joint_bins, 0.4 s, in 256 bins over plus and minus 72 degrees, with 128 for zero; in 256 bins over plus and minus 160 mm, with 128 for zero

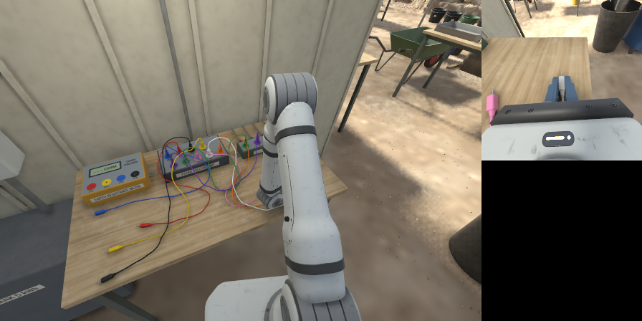R joints -1 50 133 -118 61 3, 498 -165 15, 40 -77 -50, -89 -46 0, 12. Torso joints 500. Base. Camera 4 142 732, 69 -7 -72, -9 -100 0

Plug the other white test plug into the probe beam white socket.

128 124 129 129 127 126 0 128 128 128 128
